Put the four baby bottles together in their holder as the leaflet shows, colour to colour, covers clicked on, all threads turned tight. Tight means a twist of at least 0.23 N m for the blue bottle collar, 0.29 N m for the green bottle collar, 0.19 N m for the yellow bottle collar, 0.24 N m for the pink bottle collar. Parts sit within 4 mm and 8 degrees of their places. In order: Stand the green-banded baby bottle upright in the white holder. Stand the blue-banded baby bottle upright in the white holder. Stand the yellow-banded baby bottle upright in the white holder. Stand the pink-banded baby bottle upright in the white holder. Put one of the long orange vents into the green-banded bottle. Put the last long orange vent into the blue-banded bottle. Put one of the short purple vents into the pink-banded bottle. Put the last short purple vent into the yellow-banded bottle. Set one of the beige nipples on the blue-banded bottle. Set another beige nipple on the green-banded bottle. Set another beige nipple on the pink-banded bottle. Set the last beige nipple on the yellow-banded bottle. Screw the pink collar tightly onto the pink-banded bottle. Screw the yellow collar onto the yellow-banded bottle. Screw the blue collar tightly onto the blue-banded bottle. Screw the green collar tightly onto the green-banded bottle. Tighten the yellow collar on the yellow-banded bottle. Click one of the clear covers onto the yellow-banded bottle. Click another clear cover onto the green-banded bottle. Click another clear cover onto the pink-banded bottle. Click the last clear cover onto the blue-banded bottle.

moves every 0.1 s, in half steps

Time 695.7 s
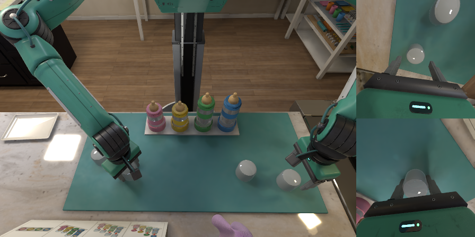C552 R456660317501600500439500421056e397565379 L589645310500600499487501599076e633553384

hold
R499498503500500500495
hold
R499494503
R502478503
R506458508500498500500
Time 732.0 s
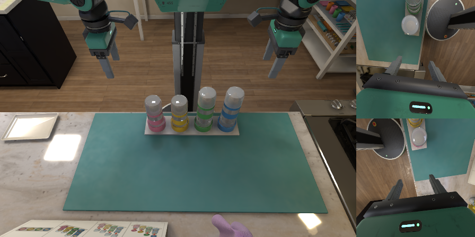C552 R448594375500600500500500400074e362538408 L567595374500600500504500600074e652521405

L511494505500492500500
hold
hold
hold
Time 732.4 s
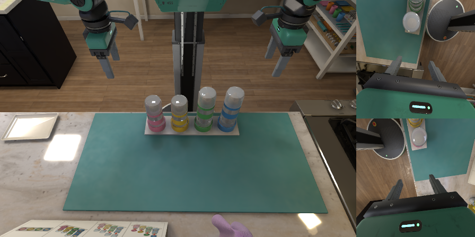C552 R448594374500600500500500400074e362538408 L568595374500600500500500600074e653521407

hold
hold
hold
hold
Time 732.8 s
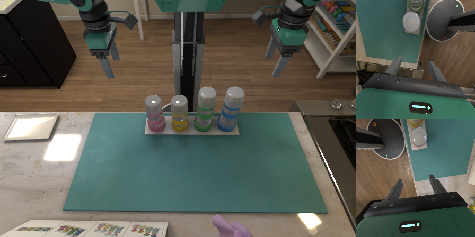C552 R448594375500600500500500400074e362538408 L568595374500600500500500600074e653521407

hold
hold
hold
hold
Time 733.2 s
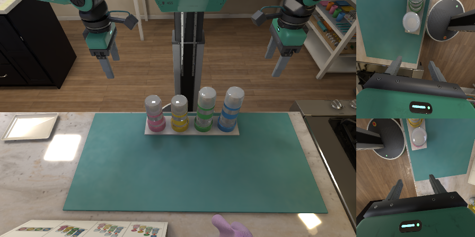C552 R448594374500600500500500400074e362538408 L568595374500600500500500600074e653521407

done
